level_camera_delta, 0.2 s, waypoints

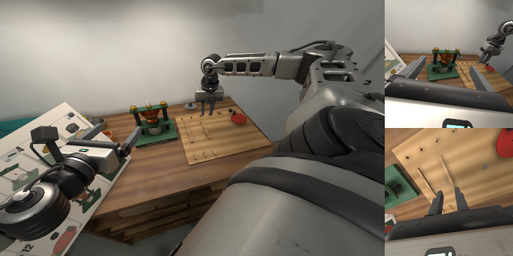R 67 369 485, 0 100 0, 100 0 8, 28. L -208 259 260, 10 17 98, 99 0 -11, 106. Base. Head -44 44. Camera 500, 0 69 72, 100 0 0

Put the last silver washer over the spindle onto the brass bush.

R545525508500507500500 L500500500 B500500500
